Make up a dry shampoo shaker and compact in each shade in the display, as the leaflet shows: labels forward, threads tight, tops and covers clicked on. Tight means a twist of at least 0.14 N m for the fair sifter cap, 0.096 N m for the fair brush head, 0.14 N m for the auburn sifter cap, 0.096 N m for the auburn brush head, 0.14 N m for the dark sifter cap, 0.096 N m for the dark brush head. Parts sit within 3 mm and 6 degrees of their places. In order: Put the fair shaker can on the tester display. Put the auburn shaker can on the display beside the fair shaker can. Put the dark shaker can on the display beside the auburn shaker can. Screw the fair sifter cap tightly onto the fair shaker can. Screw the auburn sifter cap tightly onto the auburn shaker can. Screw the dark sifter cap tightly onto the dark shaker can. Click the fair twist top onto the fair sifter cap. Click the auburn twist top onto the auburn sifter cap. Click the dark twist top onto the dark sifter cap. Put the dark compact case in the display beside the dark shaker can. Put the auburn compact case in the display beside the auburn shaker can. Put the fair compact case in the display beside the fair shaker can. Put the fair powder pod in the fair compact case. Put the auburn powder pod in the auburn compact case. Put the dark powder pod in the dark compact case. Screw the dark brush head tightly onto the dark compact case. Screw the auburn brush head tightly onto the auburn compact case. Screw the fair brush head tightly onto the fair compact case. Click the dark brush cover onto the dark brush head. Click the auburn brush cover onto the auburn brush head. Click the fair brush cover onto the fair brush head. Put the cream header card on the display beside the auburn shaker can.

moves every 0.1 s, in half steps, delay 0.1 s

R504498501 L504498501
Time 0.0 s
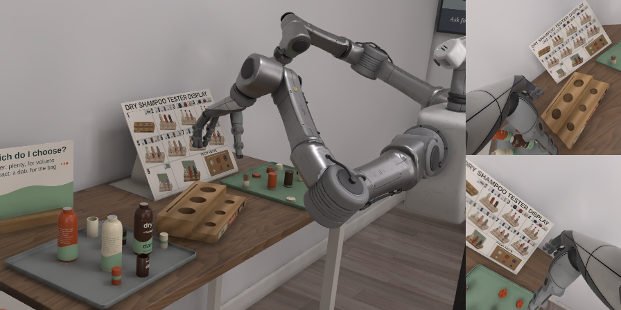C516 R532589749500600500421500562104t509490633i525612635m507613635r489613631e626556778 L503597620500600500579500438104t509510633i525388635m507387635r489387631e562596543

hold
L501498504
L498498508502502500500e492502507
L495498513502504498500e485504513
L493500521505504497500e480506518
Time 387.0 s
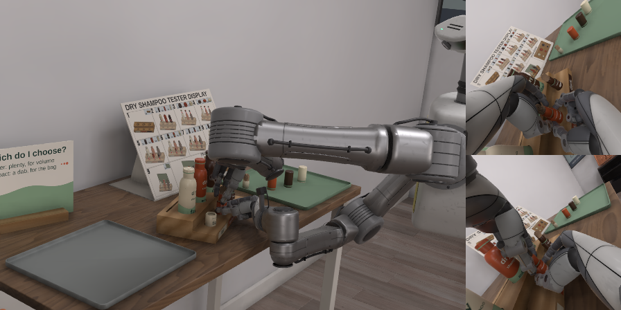C516 R507646644411526537538500593011t515532634i517569635m507548568r489546560e605653655 L506637644473596498534508406029t515471634i525427635m507427635r489456571e510566536

Rt501516495 L503496505499438504500e501514568
Rt501516495 L503498503499462504500
Rt501515496
Rt501515496
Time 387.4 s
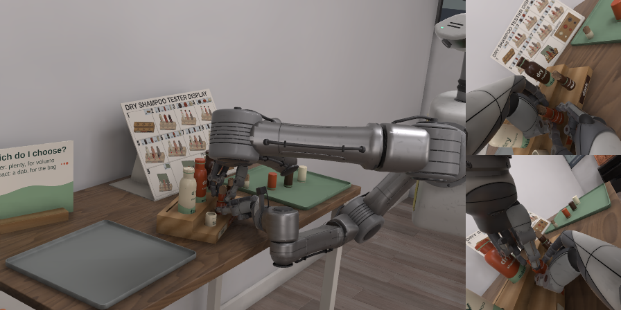C516 R507646644411526537538500593011t516532634i517569635m507548568r489546560e605652654 L506637644474596488566509425028t515471634i525427635m507427635r489456571e510570547

Rt501515496
Rt501515495 L503498503t500499500i500501500m500501500
Rt501516495 L505498505t501496500i500504500m500505500
Rt501516495 L505498505t501493500i500508500m500508500
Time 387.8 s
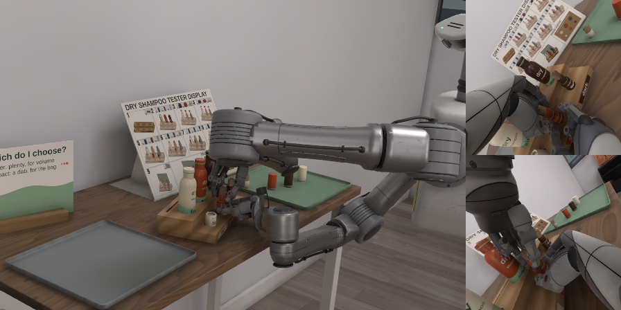C516 R507646644411526537538500593011t515532634i517569635m507548568r489546560e605652654 L506637644473596488565509425027t515471634i525427635m507427635r489456571e510570548

Rt501515496 Lt502490500i500510500m500510500
Rt501515496 Lt500498500i500501500m500501500
Rt501515496 Lt501491497i499502498m499502498r500500498
Rt501516496 Lt501483494i499506497m499505496r500500497
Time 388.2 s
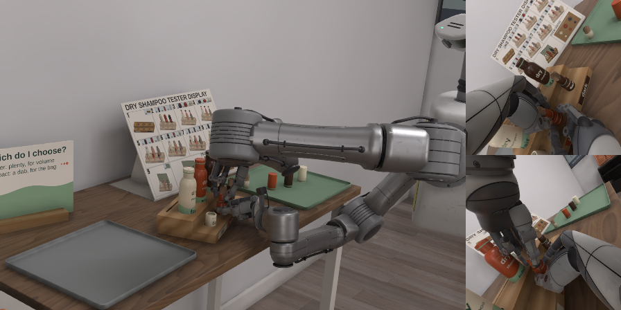C516 R507646644411526537538500593011t515532634i517569635m507548568r489546560e605652654 L506637645473596488565509425016t516466634i526433635m507434635r489456571e510570549

Rt501515496 Lt502481493i499509497m499508496r500500497
Rt501515496 Lt501483494i499510497m500508497r500500497
Rt501515496 Lt501483494i498510497r500500497
Rt501515496 L504496501500504500500t501483494r500500497
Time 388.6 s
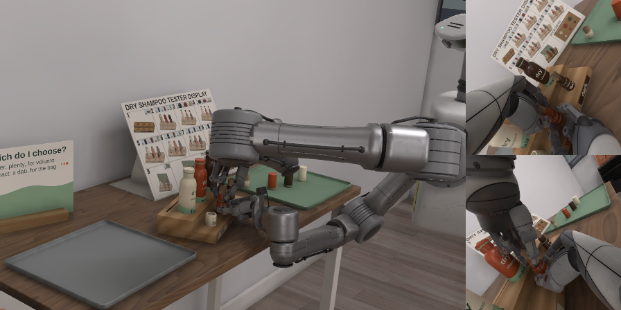C516 R507646644411526537538500593011t516532634i517570635m507548568r489546560e605652654 L506637645473596488565509425012t516463633i526434635m506435634r489456567e510570549

Rt501515496 L504496501500524500500t501483494r500499497
Rt501515496 L502498498500548500500t501483494r500499497
R502500500t501515496 L501498494500570500500t501483494r500499497
Rt501515496 L502498492500586500500t501483494r500499497e500470424
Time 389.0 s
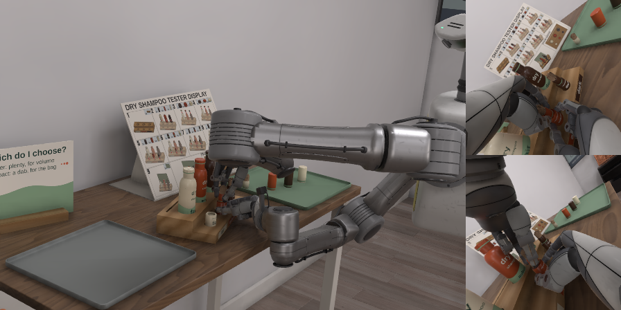C516 R507646644411526537538500593011t516532634i516570635m507548568r489546560e605652654 L506637645471596494546508412012t516463633i526434635m507436634r489455563e510569544

Rt501515496 L502498492500592498500t501483494e505448442
Rt501515496 L499498494500592498500t500483494r500499499
Rt501515495 L499498496500580498500t500483494
Rt501515495 L499498496500564498500t500483494
